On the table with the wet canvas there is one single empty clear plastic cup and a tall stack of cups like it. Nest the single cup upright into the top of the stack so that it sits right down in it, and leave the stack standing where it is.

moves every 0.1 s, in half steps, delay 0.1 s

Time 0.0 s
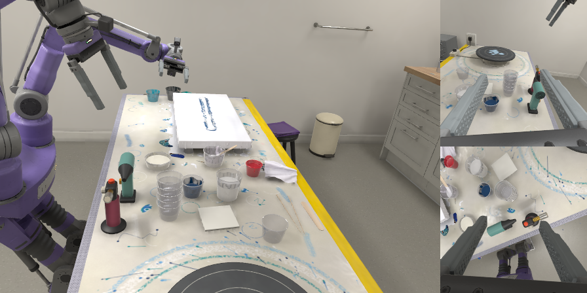C526 R443569445538591514465528411080e337538492 L466584551513512402404476485080e367544575

hold
R513506500498498499500
R528516500497496497500
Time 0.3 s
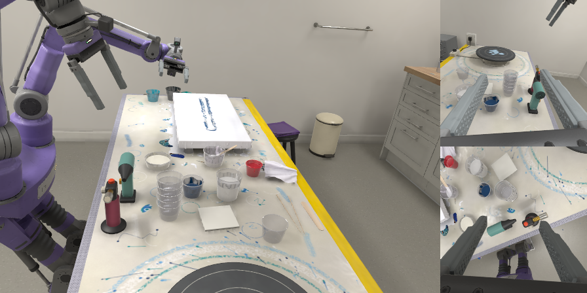C526 R443569446538591514465528411080e337538492 L466584551513512402404476485080e367544575

R550528499497492497500
R565536499495490496500
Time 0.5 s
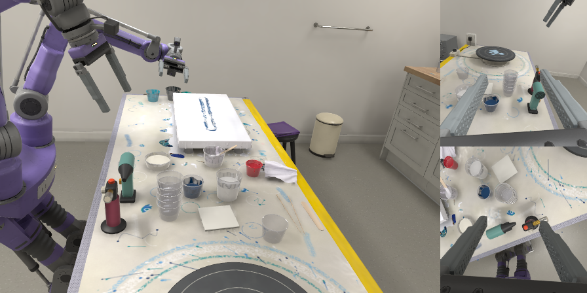C526 R447571446539591514467527410080e338537491 L466584551513512402404476485080e367544575

R579544497494488495500
R589548498492486494500
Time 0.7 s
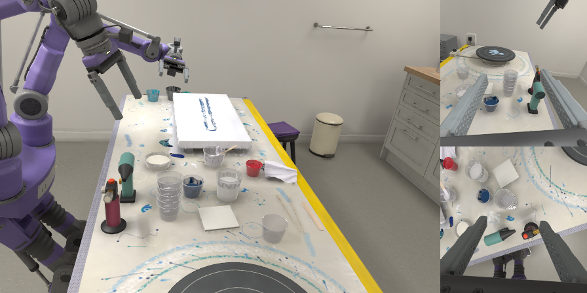C526 R455576445539591514472526408080e341537488 L466584551513512402404476485080e367544575

R594552499492486494500
R597552498491486492500
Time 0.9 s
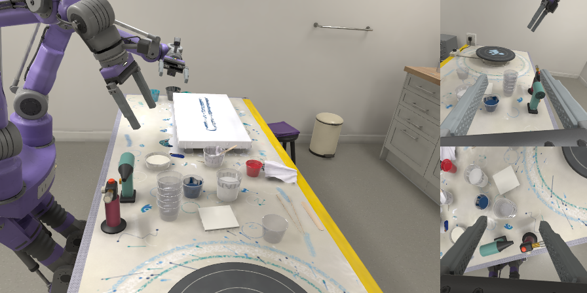C526 R464581445541590513477524406080e346536484 L466584551513512402404476485080e367544575

R595552497489486494500
R595552497492484494500
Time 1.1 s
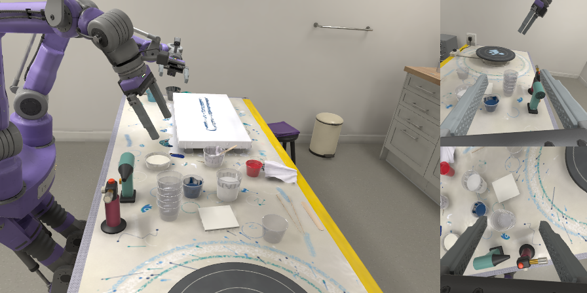C526 R475587445542590512483521404080e352536480 L466584551513512402404476485080e367544575

R595552497492484494500
R595554497492486494500
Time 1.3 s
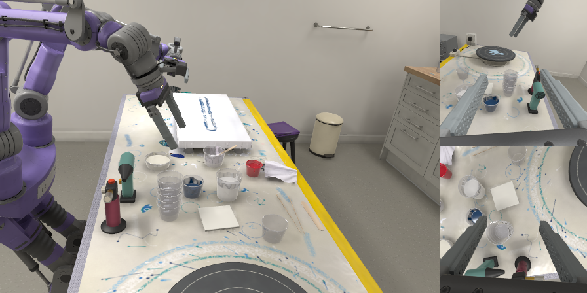C526 R485592445543589512489519402080e360537477 L466584551513512402404476485080e367544575

R594554499491486492500
R592556500491486492500
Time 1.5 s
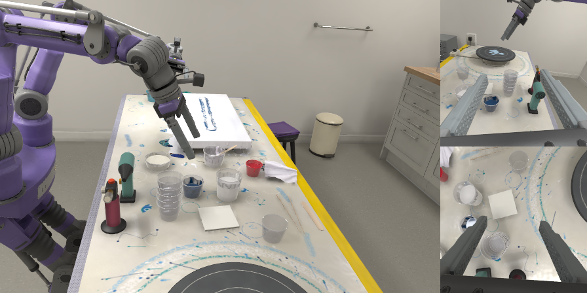C526 R495598445544589512494516401080e368539474 L466584551513512402404476485080e367544575

R591558502492486494500
R591560499492486494500
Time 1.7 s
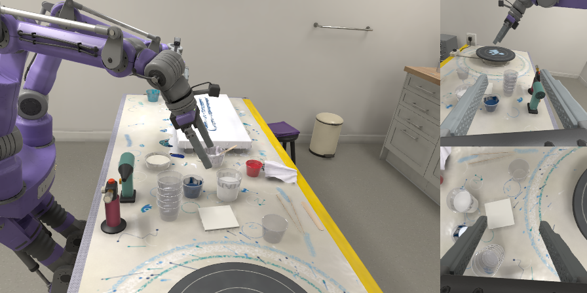C526 R505605445546588511500513401080e376541471 L466584551513512402404476485080e367544575

R590562501492484494500
R587564501491484492500
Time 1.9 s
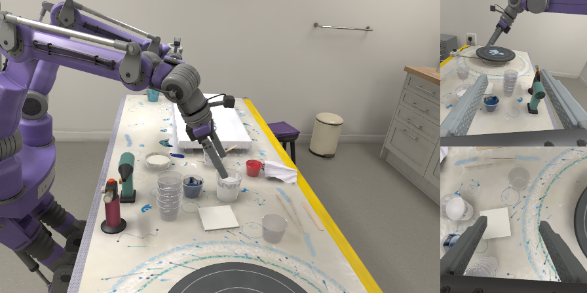C526 R515611445547588511506510401080e384545469 L466584551513512402404476485080e367544575

R586566502491486492500
R581570504492486494500
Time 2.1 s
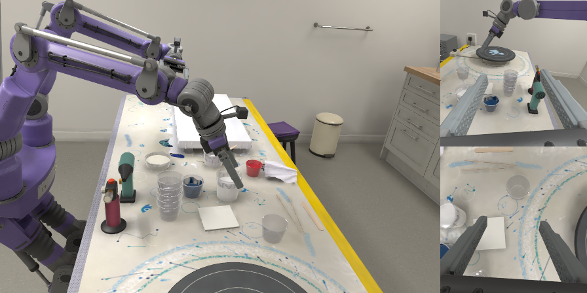C526 R524618445549587511512506401080e392550467 L466584551513512402404476485080e367544575

R576572505492488494500
R570572505494490495500
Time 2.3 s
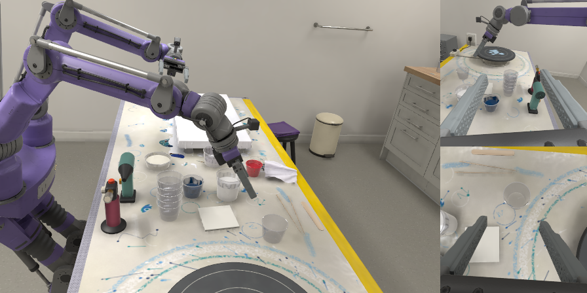C526 R533626446550586511517503402080e400556466 L466584551513512402404476485080e367544575

R559566507495492496500
R547558505
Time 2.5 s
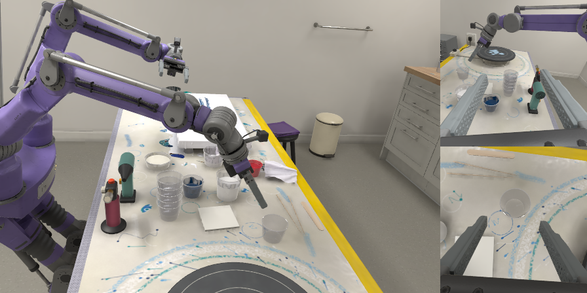C526 R540634447551585511521501402080e407563464 L466584551513512402404476485080e367544575

R533544504
R520532504
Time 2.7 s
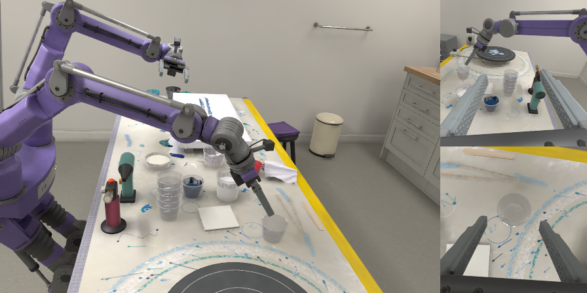C526 R545639447551585511522500402080e412568464 L467584551513512402404476485080e367544575

R510518503
hold
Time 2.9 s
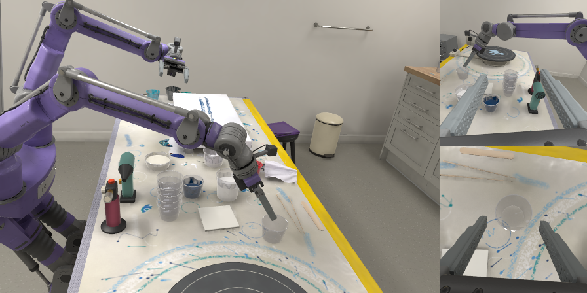C526 R547642448551585511522500402080e414572463 L467584551513512402404476485080e367544575

R500500500
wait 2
R503510500
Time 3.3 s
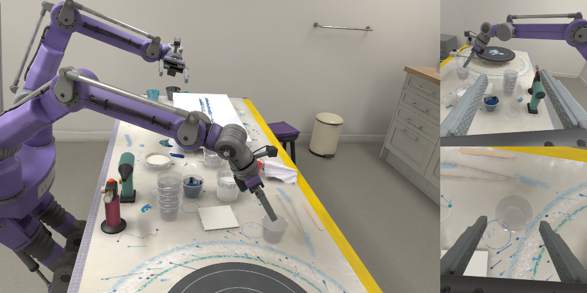C526 R547643448551585511522500402080e415572463 L466584551513512402404476485080e367544575

R507526501
R514540501
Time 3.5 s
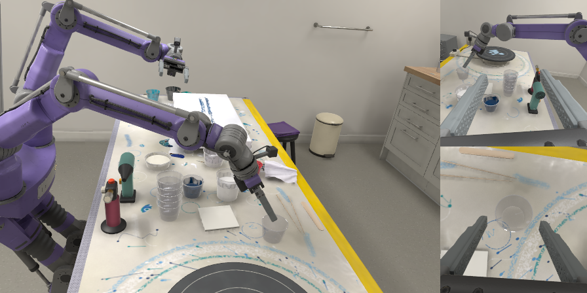C526 R547643448551585511522500402080e415573463 L466584551513512402404476485080e367544575

R519550502
R522550505
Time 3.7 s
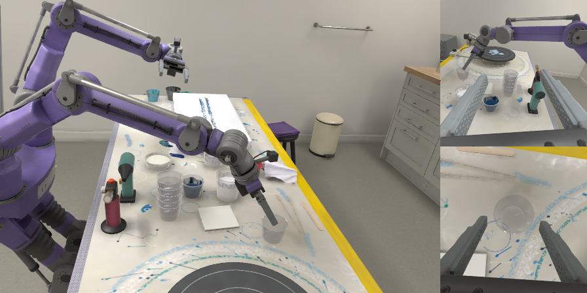C526 R548648448551585511522500402080e417575463 L466584551513512402404476485080e367544575

R525540505
R523526503
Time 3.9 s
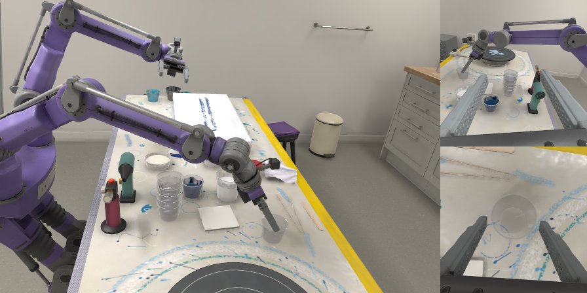C526 R551653448551585511522500402080e419579463 L466584551513512402404476485080e367544575

R517516504
R510508503
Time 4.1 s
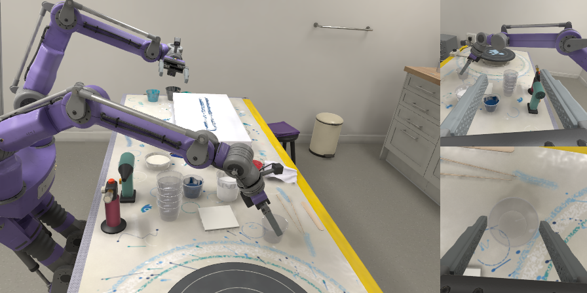C526 R553656449551585511522500402080e421583463 L467584551513512402404476485080e367544575

hold
hold
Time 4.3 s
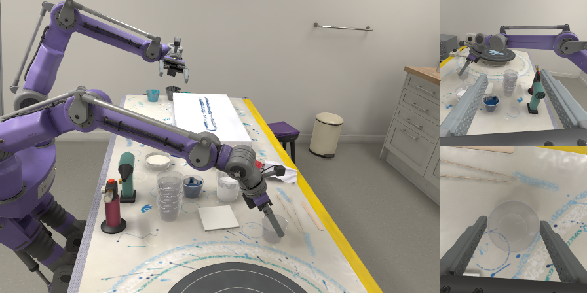C526 R555657449551585511522500402080e422585463 L467584551513512402404476485080e367544575

R500500500500500500490
hold
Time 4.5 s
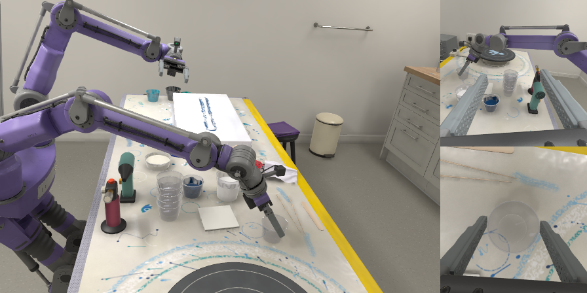C526 R555657449551585511522500402080e422585463 L466584551513512402404476485080e367544575

hold
hold
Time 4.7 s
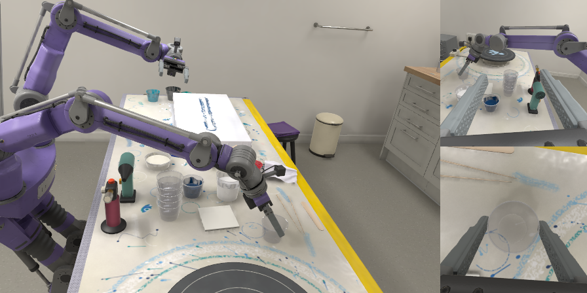C526 R555657449551585511522500402075e422586463 L466584551513512402404476485080e367544575

hold
hold
R500496500500500500497
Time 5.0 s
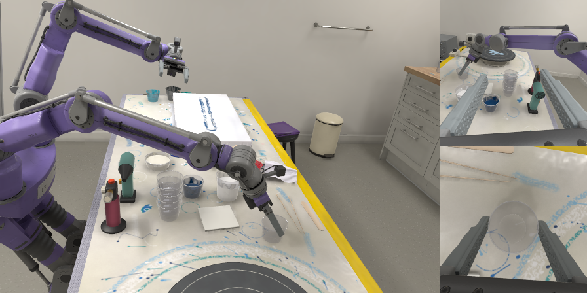C526 R555657449551585511522500402073e422586463 L466584551513512402404476485080e367544575

R496484502
R489468504
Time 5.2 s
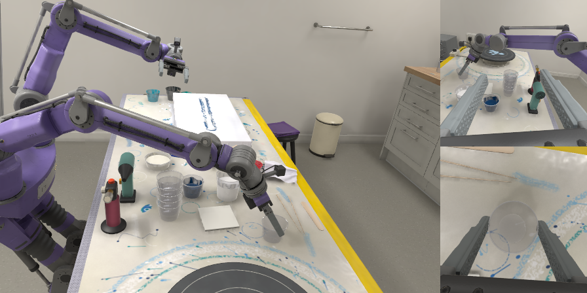C526 R555657449551585511522500402072e422585463 L466584551513512402404476485080e367544575

R482450503
R475436505
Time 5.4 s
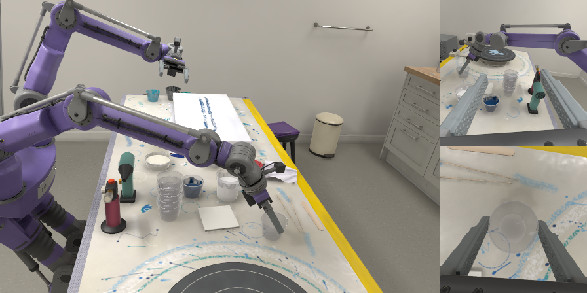C526 R554654449551585511522500402072e421583463 L467584551513512402404476485080e367544575

R465424508500498500500
R454414509
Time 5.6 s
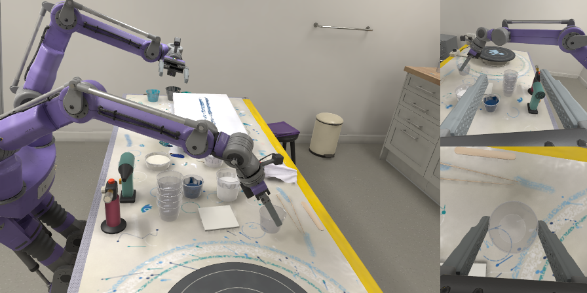C526 R551647450551585511522500402072e418578464 L467584551513512402404476485080e367544575

R444414512
R436420512
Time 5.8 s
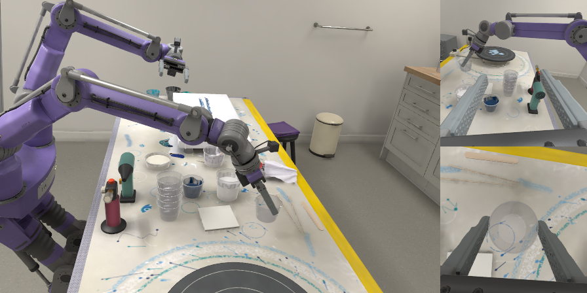C526 R546638451551585512522500403072e413570465 L467584551513512402404476485080e367544575

R426430515500498500500
R419440517
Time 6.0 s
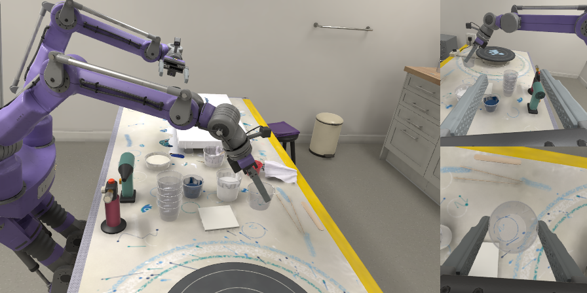C526 R540629452551585512522500403072e407562466 L466584551513512402404476485080e367544575

R412452519
R407462520
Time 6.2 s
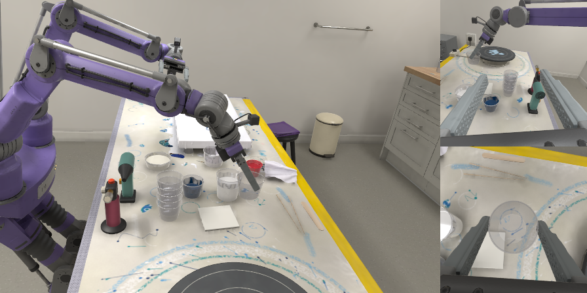C526 R531623454551585512523500403072e398554468 L467584551513512402404476485080e368544575

R403474522502498501500
R400484522
